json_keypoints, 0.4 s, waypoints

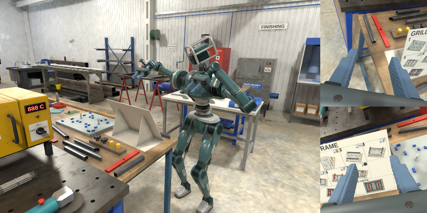R 473 -285 401, 87 18 -46, 21 -98 0, 49. L 473 290 395, 77 -17 -62, -20 -98 2, 49. Base. Camera 1303 1034 619, -61 -74 -28, -78 63 2
{"right": {"points": [368.9, -307.5, 455.7, 466.1, -251.5, 400.7, 480.5, -319.4, 400.8]}, "left": {"points": [380.3, 310.2, 469.3, 465.7, 256.4, 395.8, 479.5, 324.3, 394.7]}, "base": [0.0, 0.0, 0.000]}

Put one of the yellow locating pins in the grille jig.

{"right": {"points": [368.8, -307.9, 455.5, 466.0, -251.9, 400.5, 480.4, -319.8, 400.7]}, "left": {"points": [380.7, 310.2, 469.2, 466.1, 256.3, 395.7, 479.8, 324.2, 394.6]}, "base": [3.3, -20.2, 0.015]}
